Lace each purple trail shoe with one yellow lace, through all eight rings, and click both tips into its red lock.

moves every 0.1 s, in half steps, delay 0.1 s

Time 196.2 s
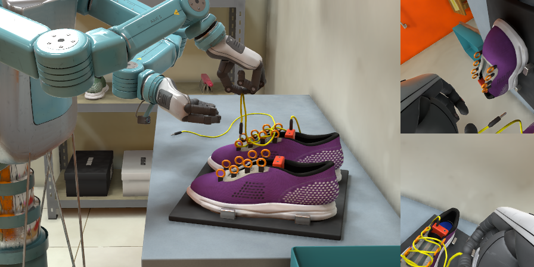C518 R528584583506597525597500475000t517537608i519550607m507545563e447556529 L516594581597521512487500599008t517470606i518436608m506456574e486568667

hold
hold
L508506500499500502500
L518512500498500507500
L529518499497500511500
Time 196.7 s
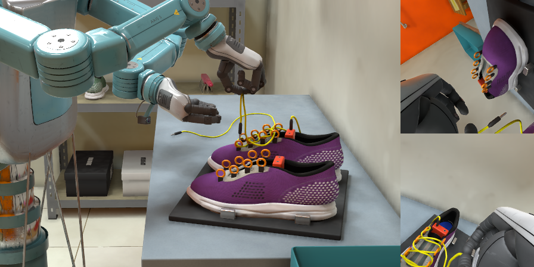C518 R527584583506597525597500475000t517537608i519550607m507545563e447556529 L517594581597521512488500599008t517470606i518436608m506456574e486568668

L533520500497500511500
L533520500497500511500
L529516501e505496505
L525512502499500504500
L521508503
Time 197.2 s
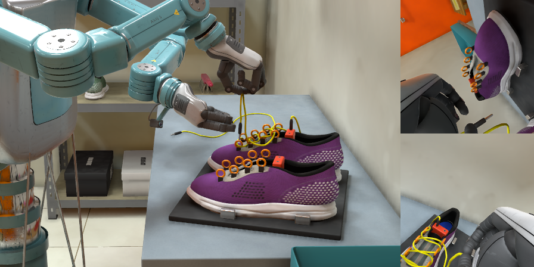C518 R528584583507597525597500475000t517537608i519550607m507545563e447556529 L524599581595530512487502599008t517470606i518436608m506456574e486568670

L515504502
L511502501
L506502500
hold
hold
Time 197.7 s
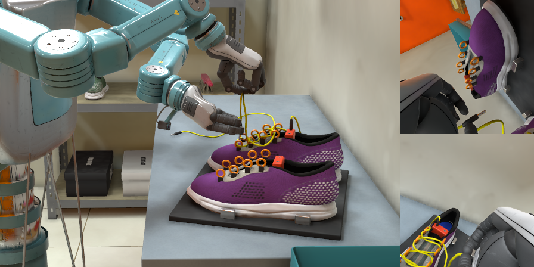C518 R528584583507597525597500475000t517537608i519550607m507545563e447556529 L528600582594531512487502599008t517470606i518436608m506456574e487568670

hold
Lt500496500i500505500
hold
Li500505500
Lt500498500i500505500
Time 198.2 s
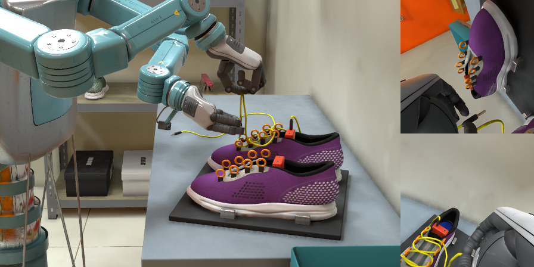C518 R528584583506597525597500475000t517537608i519550607m507545563e447556529 L528600582594531512487501599004t517467606i518440608m506456574e487568670

Lt500498500i500505500
Lt500498500i500505500
Lt500498500i500505500
Lt500502500i500501500
Lt501499499i501502498m500500499
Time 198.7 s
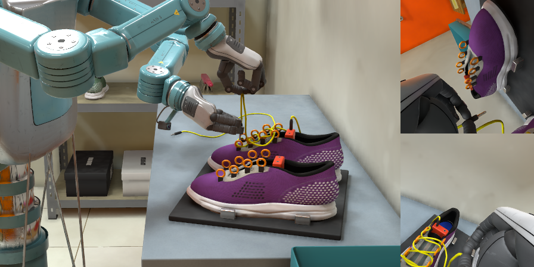C518 R528584583506597525597500475000t517537608i519550607m507545563e447556529 L528600582594531512487501599000t517464607i519446609m506456574e487568670

Lt501495497i501504496m500500497
Lt501493497i501506496
Lm500500497
Lt500495498m500500497
Lt500497499i501504499m500500497
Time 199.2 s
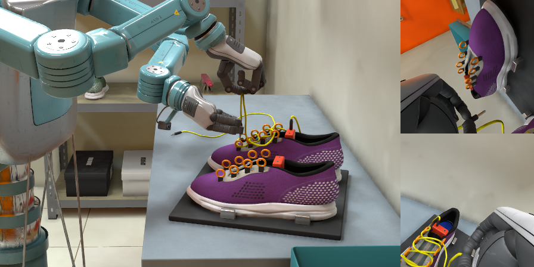C518 R528584583506597525597500475000t517537608i519550607m507545563e447556529 L528600582594531512487501599000t518464606i519447607m507456571e487568670

Lt500498499i501503499m500500497
Lm500500497
Lm500500497
Rt501507496 Lt500497498i500504497m500499498
R501502498 Lt500496498m500499498
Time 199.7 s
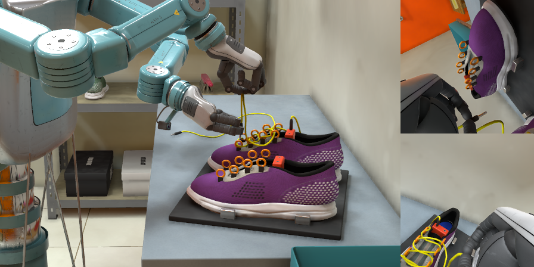C518 R528584583506597525597500475000t517537607i519550607m507545563e447556529 L528600582594531512487502599000t518464606i520447608m507456566e487568670

R505504495 Lt500495498i500505497m500499498
R512510489 Li501505497
R515514484
R518516481 Lm500500499
R520516481
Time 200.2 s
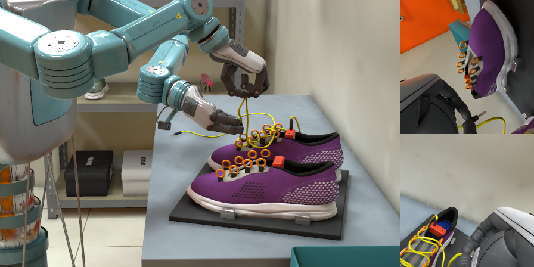C518 R529586581506597525597500475000t517537607i519550607m507545563e447557529 L528600582594531512487501599000t518464606i519447608m507455563e487568670

R520516483
R517514484
R511510487
R508506492
R505504497
